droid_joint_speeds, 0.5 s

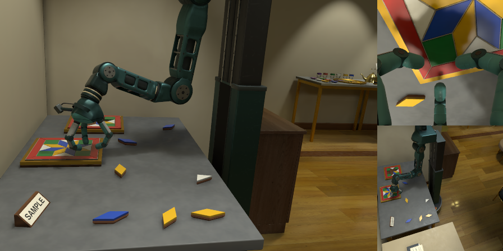R joints -13 1 109 17 -74 154, 426 112 42, 0 -2 -100, -76 -65 1, 48, tips 0 -33 136, 28 16 137, -28 16 137. Torso joints 722. Base. Camera 420 1167 419, -28 -92 -27, -96 27 7

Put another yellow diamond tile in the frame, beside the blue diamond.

[-0.67, -0.14, 0.02, -0.05, 0.14, 0.08, 0.68, 0.000, 0.000, 0.000, 0.000, 0.000, 0.000, 0.000, 0.000, 0.000, 0.000, 0.000, 0.000, 0.000]
